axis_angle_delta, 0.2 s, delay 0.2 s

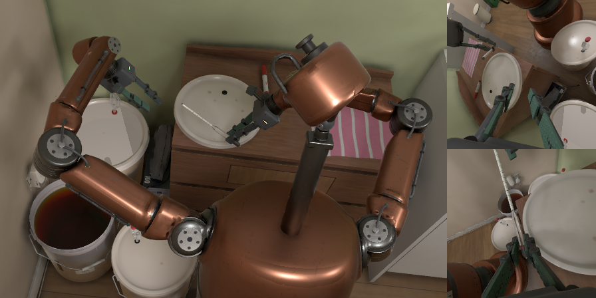R 522 141 831, -14 57 -81, 98 -5 -20, 14. L 581 417 875, 3 -63 -78, -18 76 -62, 38. Camera -402 246 2173, 54 -5 -84, 8 -99 11

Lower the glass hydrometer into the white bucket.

right position: -3.9 9.7 -4.3; rotation: 0.95 0.29 -0.13 9.0; gripper: 0.9
left position: -5.6 3.1 5.2; rotation: -0.60 0.62 -0.51 6.4; gripper: 3.0
